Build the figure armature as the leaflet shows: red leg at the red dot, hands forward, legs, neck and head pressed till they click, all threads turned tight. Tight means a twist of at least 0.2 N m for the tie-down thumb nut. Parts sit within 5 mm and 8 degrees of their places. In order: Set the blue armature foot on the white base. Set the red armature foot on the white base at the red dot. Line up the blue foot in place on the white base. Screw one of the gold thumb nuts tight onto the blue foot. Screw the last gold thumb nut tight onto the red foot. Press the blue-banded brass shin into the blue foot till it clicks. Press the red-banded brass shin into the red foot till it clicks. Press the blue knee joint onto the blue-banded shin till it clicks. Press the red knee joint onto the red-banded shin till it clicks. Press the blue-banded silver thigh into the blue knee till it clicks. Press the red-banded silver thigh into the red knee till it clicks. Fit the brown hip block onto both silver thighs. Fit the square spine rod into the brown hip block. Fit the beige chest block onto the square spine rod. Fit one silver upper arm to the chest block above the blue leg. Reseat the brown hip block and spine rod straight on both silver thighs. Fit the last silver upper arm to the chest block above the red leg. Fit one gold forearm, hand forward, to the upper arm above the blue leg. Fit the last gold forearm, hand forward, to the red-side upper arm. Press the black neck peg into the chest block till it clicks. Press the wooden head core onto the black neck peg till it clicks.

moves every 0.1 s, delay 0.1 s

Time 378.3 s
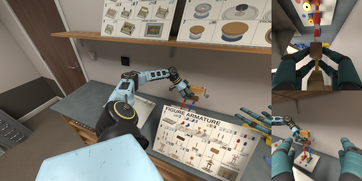C539 R626583312490508599599501510112t519434631i519566631m481566631r481434631e580582200 L595612372570563465544501590017t519516630i519483630m481492631r481509630e489572353 E572538

hold
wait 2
L499499498t500489495i500518492m500519490r500483491
Lt500501500i500501500m500499500r500499500
Lt500502500i500498500m500498500r500502500
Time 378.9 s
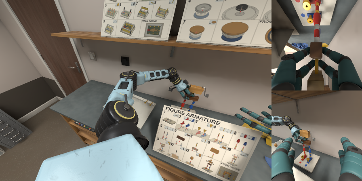C539 R626583312490508599599501510112t519434631i519566631m481566631r481434631e580582200 L595612372571562468540501592017t519517630i519483630m481492631r481510630e487571354 E572538

Lt500504500i500496500m500496500r500504500
Lt500510501i500489500m500484500r500516500
Lt500518501i500483500m500474499r500524500
Lt500512501i500488501m500480500r500519500
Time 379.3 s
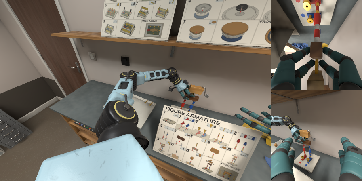C539 R626583312490508599599501510112t519434631i519566631m481566631r481434631e580582200 L595612372571562468540501592027t519522630i519478631m481487631r481515631e487571353 E572538

Lt500505500i500494500m500489499r500510500
hold
Li500501500
hold
